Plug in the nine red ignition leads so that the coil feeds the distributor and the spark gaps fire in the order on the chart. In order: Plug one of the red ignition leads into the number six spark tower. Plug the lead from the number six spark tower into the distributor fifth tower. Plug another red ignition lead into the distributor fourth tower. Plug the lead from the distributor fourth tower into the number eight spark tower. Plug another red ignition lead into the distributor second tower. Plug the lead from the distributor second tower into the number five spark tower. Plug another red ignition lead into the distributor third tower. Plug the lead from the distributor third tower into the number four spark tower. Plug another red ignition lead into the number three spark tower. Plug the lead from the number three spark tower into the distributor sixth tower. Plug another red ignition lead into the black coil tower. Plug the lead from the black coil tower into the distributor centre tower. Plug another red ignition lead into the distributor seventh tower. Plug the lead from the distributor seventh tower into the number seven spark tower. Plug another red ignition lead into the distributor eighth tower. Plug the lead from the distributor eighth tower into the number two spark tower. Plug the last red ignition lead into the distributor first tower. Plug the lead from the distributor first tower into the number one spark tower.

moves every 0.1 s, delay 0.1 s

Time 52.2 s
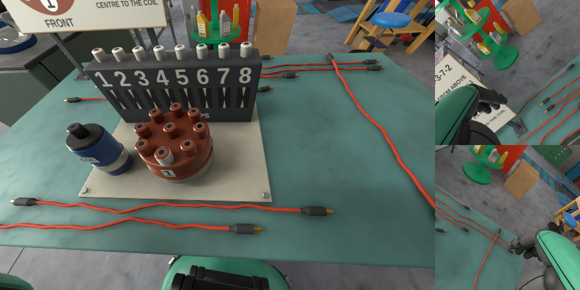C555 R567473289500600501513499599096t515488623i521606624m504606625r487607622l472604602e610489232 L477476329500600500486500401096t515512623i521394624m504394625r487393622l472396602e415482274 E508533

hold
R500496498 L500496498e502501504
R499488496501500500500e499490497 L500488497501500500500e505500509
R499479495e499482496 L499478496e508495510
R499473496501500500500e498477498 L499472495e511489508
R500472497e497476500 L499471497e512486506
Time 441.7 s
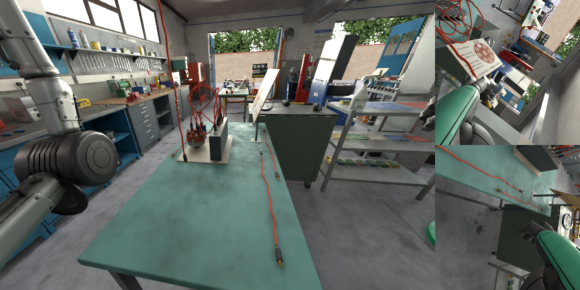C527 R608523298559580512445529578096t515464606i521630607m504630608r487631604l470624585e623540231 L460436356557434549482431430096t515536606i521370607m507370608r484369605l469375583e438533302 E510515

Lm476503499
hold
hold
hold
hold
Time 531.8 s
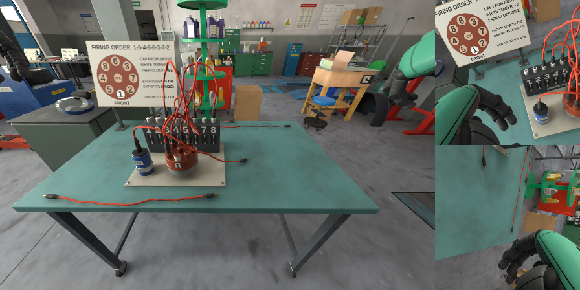C535 R591520314568570522444530577024t515528624i523566625m507566625r490540566l479539560e624520236 L415509317532595499516493402024t515473624i523434625m507434625r490460566l478461560e376529246 E500522

L560492511507500500500
L564506510503500502500e515493527
L564517509499500503500e518494529
L563522508498499504500e521493530
L562527508498499504500
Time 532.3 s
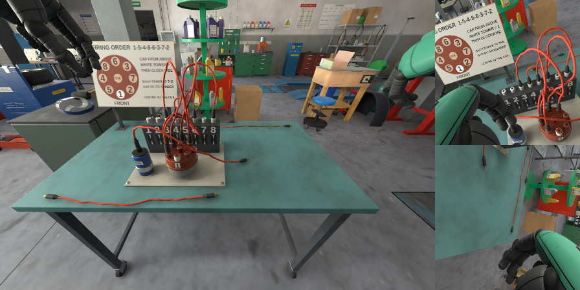C535 R591520313568570522444530577024t515528624i523566625m507566625r490540566l479539560e624519236 L446510322530595505517500401024t515473624i523434625m507434625r490460566l478461560e383525260 E500522

L560529508498499504500
L558533509498498504500
L557534510498497505500
L555536512499497504500
L553538515499496504500e538502526
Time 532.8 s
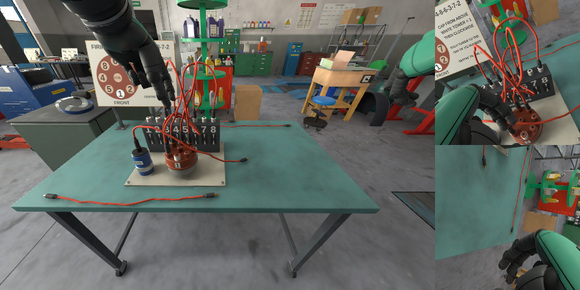C535 R591519313568570522444530577024t515528624i523566625m507566625r490540566l479539560e624519236 L477527327521598503520498402024t515473624i523434625m507434625r490460566l478461560e399523277 E500522

L549541519499495504500e539503523
L546542523500495504500e541505521
L542544528501494504500
L539545532502493503500
L535545534502492503500
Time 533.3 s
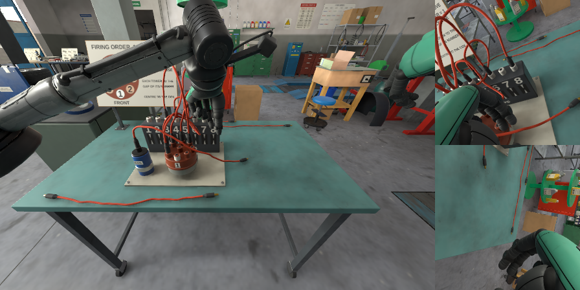C535 R591519313568570522444530577024t515528624i523566625m507566625r490540566l479539560e623519236 L502549339513599503530499405024t515473624i523434625m507434625r490460566l478461560e421525289 E500522

L532547534503491503500
L528549534503491503500e543515506
L526552533504491503500e545516503
L523554530504491504500e546520500
L520556525504491504500e546524496
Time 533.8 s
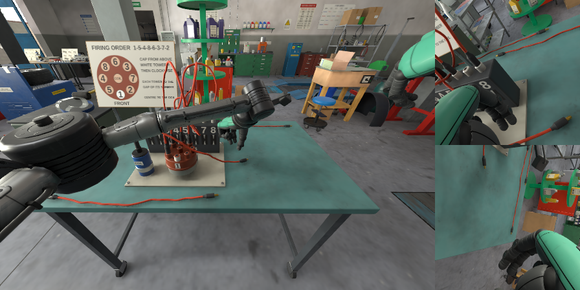C535 R591520314568570522444530577024t515528624i523566625m507566625r490540566l479539560e623520236 L518576356506599509544505411024t515473624i523434625m507434625r490460566l478461560e445534294 E500522

L513546517503493503500e536521495
L507530509502496502500
L502516503501498501500
hold
hold
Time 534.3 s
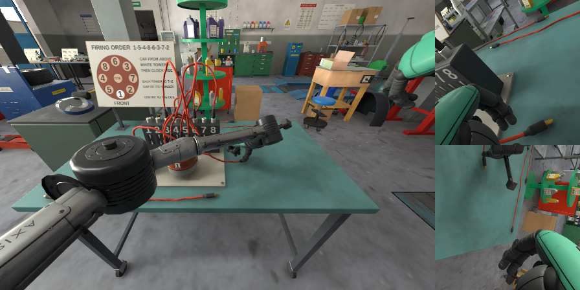C535 R591520314568570522444530577024t515528624i523566625m507566625r490540566l479539560e623520236 L523593362500599512552510415024t515473624i523434625m507434625r490460566l478461560e461543292 E500522

hold
L505506509499500501500
L511513517
L511514514
L507511507
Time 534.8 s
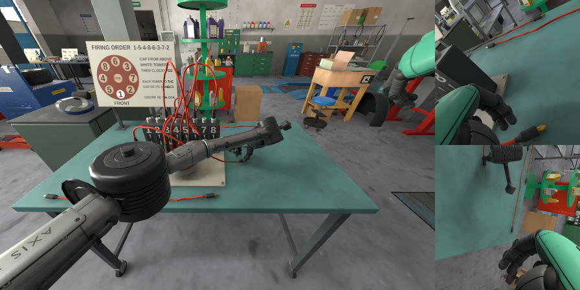C535 R591520314568570522444530577024t515528624i523566625m507566625r490540566l479539560e624520236 L526597367499599511552509415024t515473624i523434625m507434625r490460566l478461560e468544290 E500522

L503510502
L501509501
L500507501500501500500
L501506500
hold
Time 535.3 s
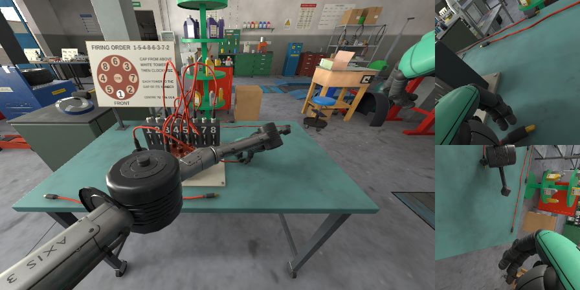C535 R591520314568570522444530577024t515528624i523566625m507566625r490540566l479539560e624520236 L527602368499599511551509414024t515473624i523434625m507434625r490460566l478461560e473547287 E500522

L500501499
hold
hold
L500499500t500498500i500501500m500501500
L500498499t500496500i500503500m500503500
Lt500494500i500505500m500505500
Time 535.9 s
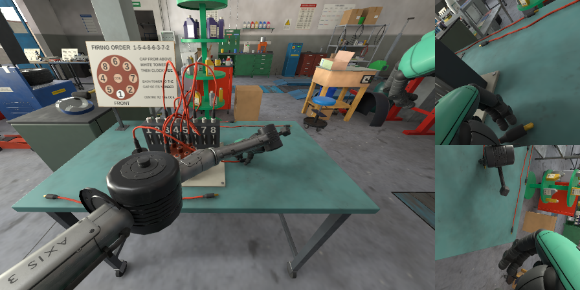C535 R591520314568570522444530577024t515528624i523566625m507566625r490540566l479539560e624520236 L527602368499599511551510414024t515473624i523434625m507434625r490460566l478461560e473547287 E500522

Lt500495500i500505500m500505500
Lt500495500i500506500m500505500
Lt500495500i500506500m500505500
Lt500498499i500501499m500501499
Lt501489496i499504498m499505497r500500499l501500499
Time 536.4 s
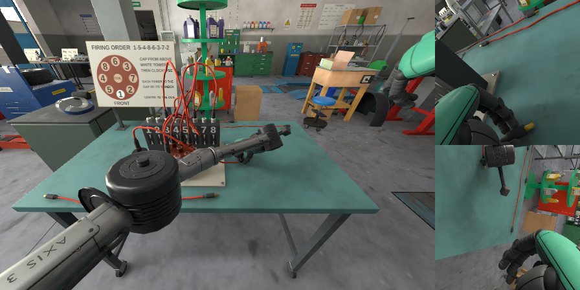C535 R591520314568570522444530577024t515528624i523566625m507566625r490540566l479539560e623520236 L527602367499599511551510414012t515467625i524441626m507440626r490460566l478461560e473547287 E500522

Lt502479492i498508496m499509495r500500497l501500497
Lt503474489i498512495m499512494
Lr500500497
Lr500500497l500500498
Lt502477491r500500497l500500498
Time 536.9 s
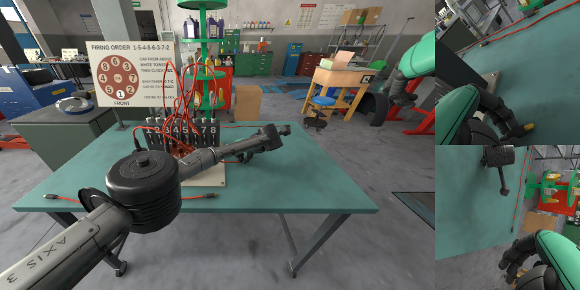C535 R591520314568570522444530577024t515528624i523566625m507566625r490540566l479539560e623520236 L527602367499599511551510414009t515465624i523442625m506441625r490460564l479461557e473547287 E500522

Lr500500497l500500498
L500497500r500500497l501499498
L500486500501502500500
L498473499503506502500r500499497l500499498
L490461496504513507500e466478513
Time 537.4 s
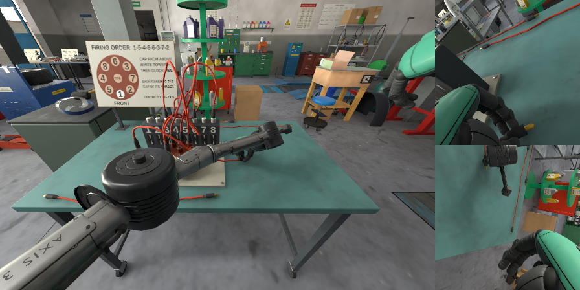C535 R591520314568570522444530577024t515528624i523566625m507566625r490540566l479539560e623520236 L527598367499599512549511413009t515465624i524442625m506441625r491460559l479460554e472546288 E500522

L483455491504518512500e457472513
L477458487504520516500r499499499l500499498e455478510
L475465484505520518500e457486507
L474470484505519519500
L473474483505519520500r500498499
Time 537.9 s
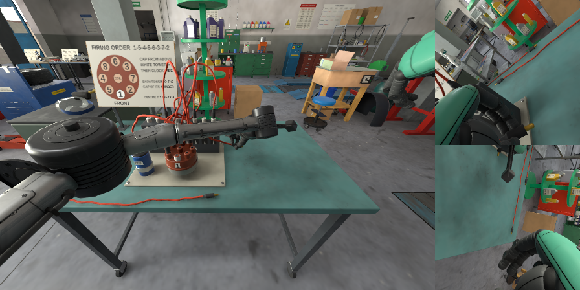C535 R591520314568570522444530577024t515528624i523566625m507566625r490540566l479539560e624519236 L517578362481595525514527405009t515465624i524442625m506441625r490459557l478458551e451535294 E500522

L472477483505518521500
L471479482505517521500
L471481482505517522500
L471483483506517522500e466479490
L470485484506516522500e467480488
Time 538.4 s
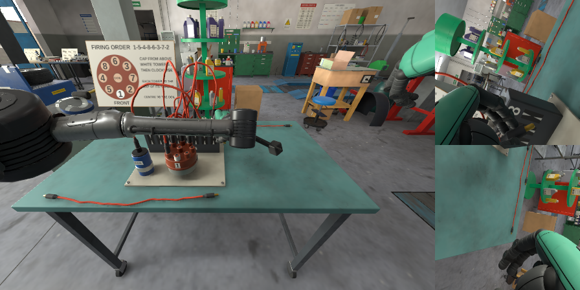C535 R591520313568570522444530577024t515528624i523566625m507566625r490540566l479539560e623520236 L502567355460581542475535410009t515465624i524442625m506441625r490457556l478458551e432526292 E500522

L470487484506515522500e465480485
L470489485506515522500
L469490487506515522500
L468495491506514523500
L467497495506514523500
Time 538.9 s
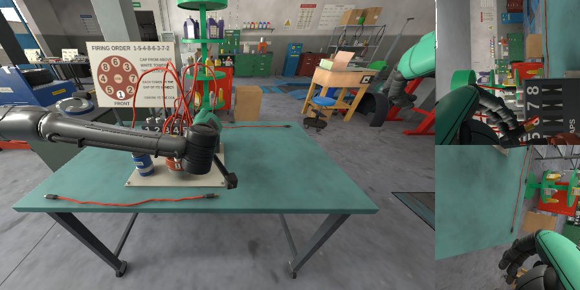C535 R591520314568570522444530577024t515528624i523566625m507566625r490540566l479539560e623520236 L484559348447553567434525429009t515465624i524442625m506441625r490457556l478458551e413517284 E500522

L468503502506514523500e469496478
L470509507505513521500e472498479
L477514510503511517500
L486514511502508511500
L494510507501504505500
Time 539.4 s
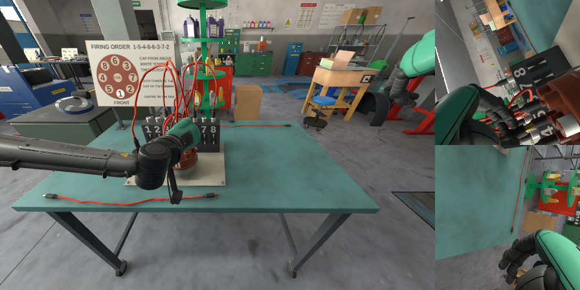C535 R591519313568570522444530577024t515528624i523566625m507566625r490540566l479539560e624519236 L470561350451526583415503448009t515465624i524442625m506441625r490457556l478458551e398515274 E500522

hold
hold
hold
hold
hold
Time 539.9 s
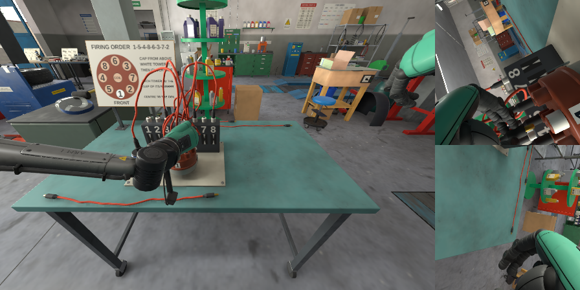C535 R591519313568570522444530577024t515528624i523566625m507566625r490540566l479539560e623519236 L469563352452525584413501450008t515465624i524442625m506441625r490457556l478458551e397517273 E500522

L500499500
hold
hold
L500499500
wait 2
L500505500498500499500
L499510500497500498500
L499510500
L499508499
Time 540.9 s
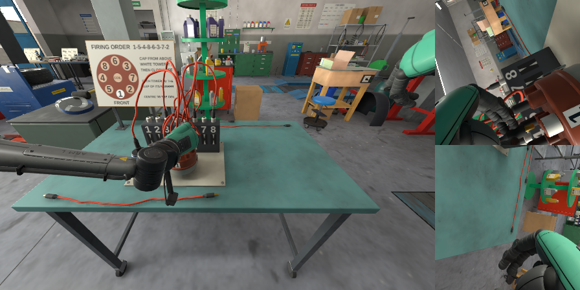C535 R591519313568570522444530577024t515528624i523566625m507566625r490540566l479539560e623519236 L469566352452528583414502450008t515465624i524442625m506441625r490457556l478458551e397517273 E500522

L500506499
L500505499
L500503500
hold
hold
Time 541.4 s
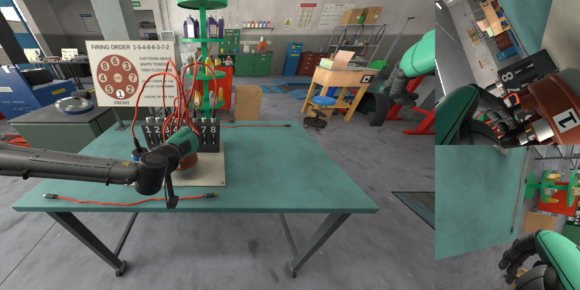C535 R591519313568570522444530577024t515528624i523566625m507566625r490540566l479539560e623519236 L469568352452528583414502450008t515465624i524442625m506441625r490457556l478458551e397519274 E500522

L499503500499501499500t504473488i497513495m499514494
L499505500499501497500t505470486i497515494m499515493
L498507500498500496500t506469485m499516492
L498509500498500495500i498515494e498502499
Le499500499
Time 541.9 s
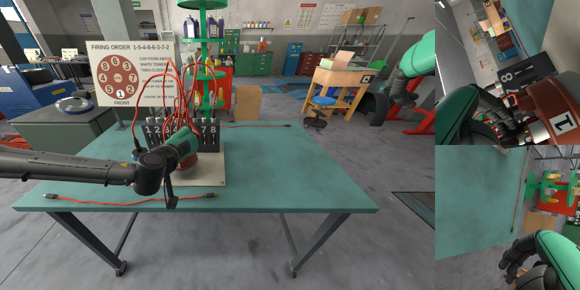C535 R591519313568570522444530577024t515528624i523566625m507566625r490540566l479539560e623520236 L469569352454531583413505450008t514464624i523442625m505440625r490457556l478458551e396520274 E500522

hold
hold
L499505501
L499505501498500499500
L498507501498500497500
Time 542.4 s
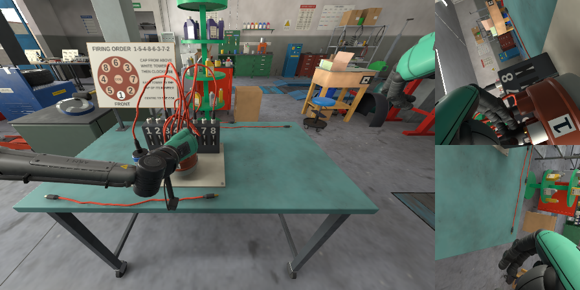C535 R591520314568570522444530577024t515528624i523566625m507566625r490540566l479539560e623520237 L469570352455531583413507450008t513464624i523442625m505440625r490457556l478458551e396521274 E500522

L498509501498500496500
L497511501498500496500
L497512501497500496500t509469486m500518491
hold
Lt507469485m502516492
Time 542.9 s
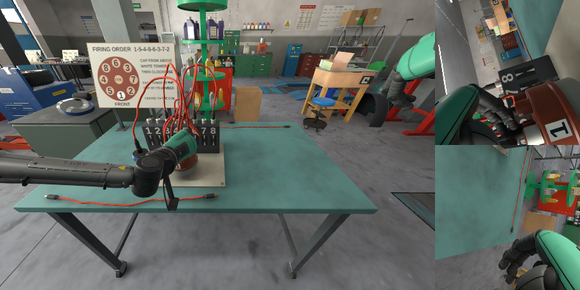C535 R591520314568570522444530577024t515528624i523566625m507566625r490540566l479539560e623520237 L468572352457536583414511451007t511464623i523443625m502440625r490457556l478458551e394522273 E500522

hold
hold
hold
hold
L498505501499499503500
L499502501500499507500
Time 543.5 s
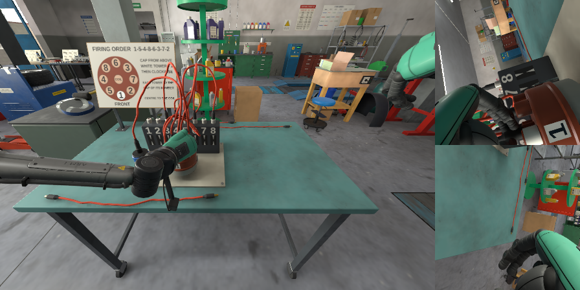C535 R591520314568570522444530577024t515528624i523566625m507566625r490540566l479539560e623520237 L468572352457536583414512451008t511464623i523443625m508439625r490457556l478458551e394522273 E500522

L500500501501500509500
L500498500502500509500
L500498500
L500498501
hold
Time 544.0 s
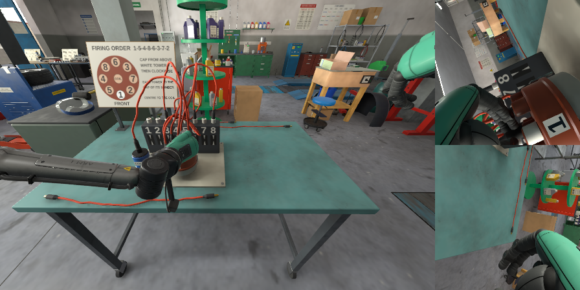C535 R591520314568570522444530577024t515528624i523566625m507566625r490540566l479539560e623520236 L469571352453529583413502450008t514464624i523443625m508440625r490457556l478458551e397521274 E500522

hold
L500500500500500500500
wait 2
Lt506469485m497517491
Lt505473488i498512495m497515493
Lt502488496i499505498m498506497
Lt500501500i500499500m501500500
Lt500501500m501499500
Lt500501500i500498500m501498500
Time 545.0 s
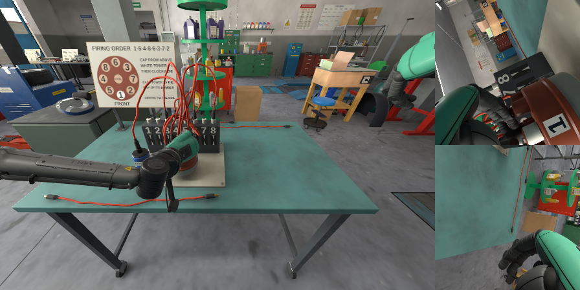C535 R591520314568570522444530577024t515528624i523566625m507566625r490540566l479539560e624520236 L469571352453529583413502450010t514466624i524442625m507439625r490457556l478458551e397521275 E500522

Lt500501500i500498500m500498500
Lt500504500i500496500m500496500
Lt501505500i500495500m499497500r500501502l500501501
Lt501504500i500497500m499499500r500502506l500502505
Lm499500500r500501505l500502504
L500499499t501500501m499501500r500501503l501501506
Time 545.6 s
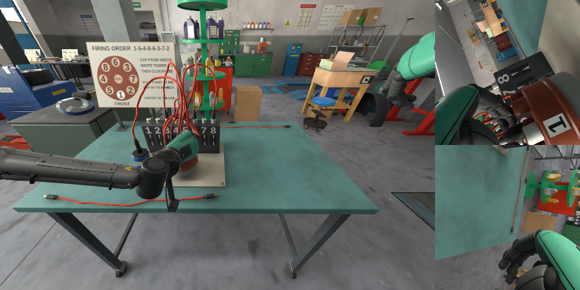C535 R591520314568570522444530577024t515528624i523566625m507566625r490540566l479539560e624520236 L469571352453529583413502450021t514471624i524436625m508435625r490458558l478459552e397521275 E500522

L506495490499499500500i500499501m499500500r500502503
L513489480498497500500t501499500r500502504l501500504
L517483473495491497500r500501503l500500502
Re500500500 L516478471490484494500t500500499m500499500r500500502e524482511
L505479474487479491500t500502500i500499500r500499501e522482508
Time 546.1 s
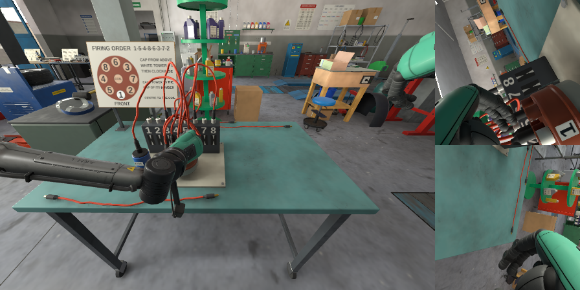C535 R591520314568570522444530577024t515528624i523566625m507566625r490540566l479539560e624520236 L473567345448532579416502445021t515471624i524435626m506435625r490461564l479461559e400518276 E500522

L493482479486477489500m500499500r500499501
L481485483486476488500r500499501
L473487483486476487500
L468488480487476486500
L464489476488476485500
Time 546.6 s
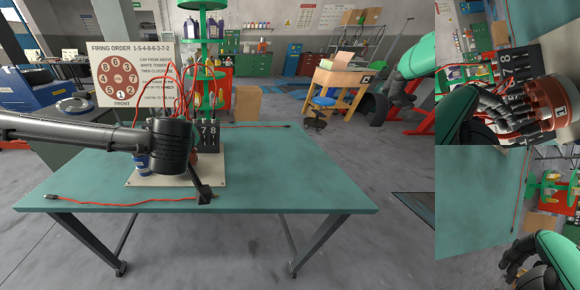C535 R591520314568570522444530577024t515528624i523566625m507566625r490540566l479539560e623520236 L467559332433559544444498417024t515473624i524434626m506434626r490460566l479461559e403513277 E500522

L460490471489476485500e472501476
L457491466490477485500
L463493469492481487500
L474495476494486490500
L486498486497492495500
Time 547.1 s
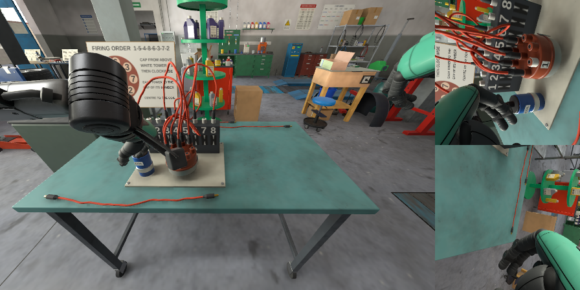C535 R591520314568570522444530577024t515528624i523566625m507566625r490540566l479539560e624520236 L448556316442581505479491403024t515473624i524434626m506434626r490460566l479461559e389515264 E500522

L495499495
hold
hold
hold
hold
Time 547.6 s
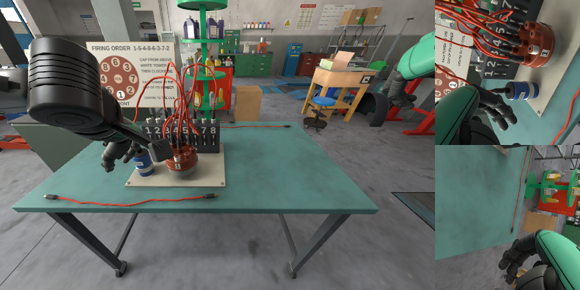C535 R591520314568570522444530577024t515528624i523566625m507566625r490540566l479539560e624520236 L444555312445584499485490402024t515473624i524434626m506434626r490460566l479461559e386517261 E500522

hold
L499500500
hold
L499500499
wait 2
L500500500 B500499500
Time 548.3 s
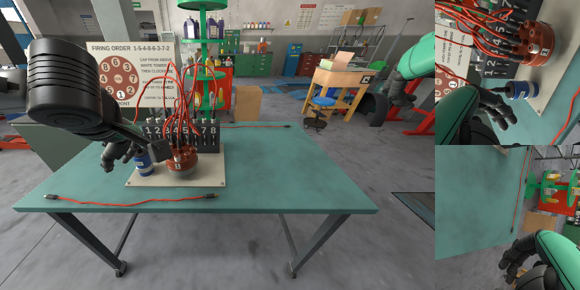C535 R591520314568570522444530577024t515528624i523566625m507566625r490540566l479539560e624520236 L444555312445584499485490402024t515473624i524434626m506434626r490460566l479461559e386517260 E500522

B502495499
B505488497
B508481494
B511474492
B514467491
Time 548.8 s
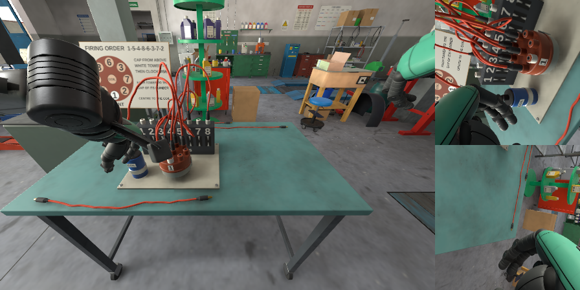C535 R591520314568570522444530577024t515528624i523566625m507566625r490540566l479539560e623520236 L444555312445584499485490402024t515473624i524434626m506434626r490460566l479461559e385517260 E500522

B516461489
B518455487
B520450486
B523445485
B524441483
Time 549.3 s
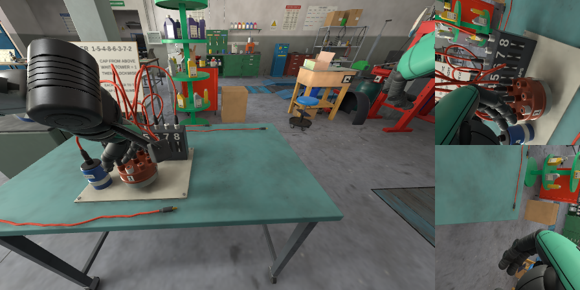C535 R591520314568570522444530577024t515528624i523566625m507566625r490540566l479539560e621520236 L444555312445584499485490402024t515473624i524434626m506434626r490460566l479461559e383517259 E500522

B525438482
B526435482
B527433481
B528431480
B528431480
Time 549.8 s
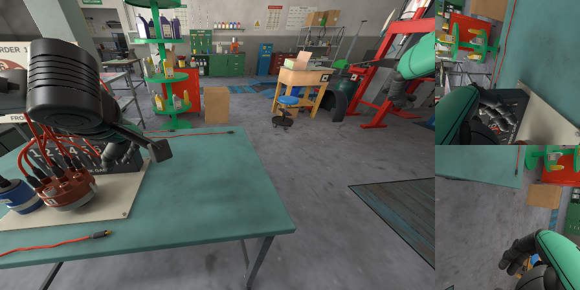C535 R591520314568570522444530577024t515528624i523566625m507566625r490540566l479539560e620520236 L444555312445584499485490402024t515473624i524434626m506434626r490460566l479461559e382517258 E500522

B527432481
B527434481
B526435482
B525438483
B524442484
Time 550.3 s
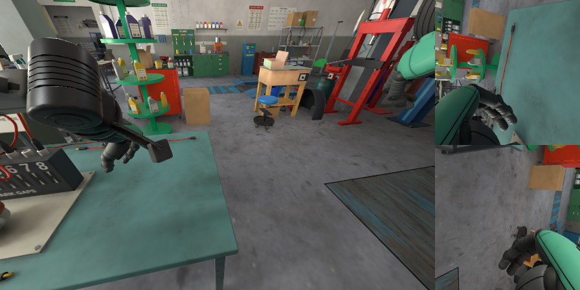C535 R591520314568570522444530577024t515528624i523566625m507566625r490540566l479539560e620520236 L444555312445584499485489402024t515473624i524434626m506434626r490460566l479461559e382517258 E500522

B522446484
B520450486
B518456488
B516462489
B513469491
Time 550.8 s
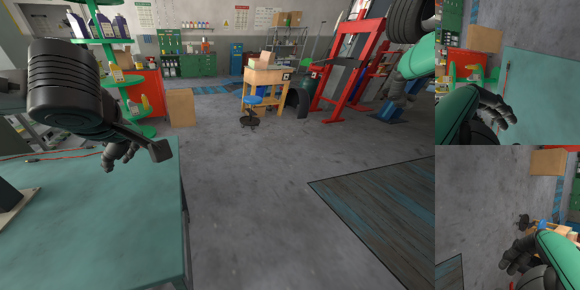C535 R591520314568570522444530577024t515528624i523566625m507566625r490540566l479539560e621520236 L444555312445583499485489402024t515473624i524434626m506434626r490460566l479461559e383517259 E500522

B510475493
B507482495
B505489497
hold
hold
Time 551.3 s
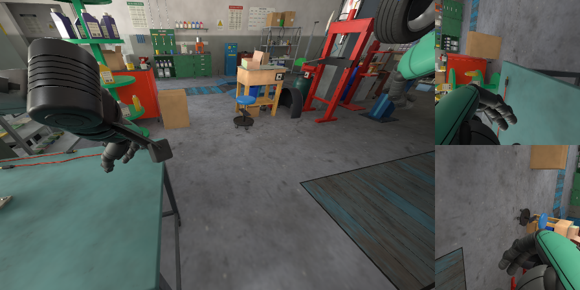C535 R591520314568570522444530577024t515528624i523566625m507566625r490540566l479539560e623520236 L444555312445583499485489402024t515473624i524434626m506434626r490460566l479461559e385517260 E500522

hold
hold
hold
hold
hold
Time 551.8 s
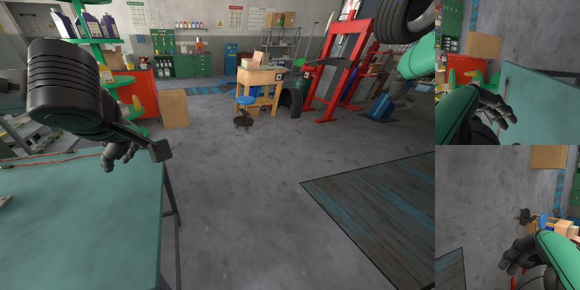C535 R591520314568570522444530577024t515528624i523566625m507566625r490540566l479539560e623520236 L444555312445584499485490402024t515473624i524434626m506434626r490460566l479461559e386517261 E500522

hold
E504500
E521500
E550500
E585500
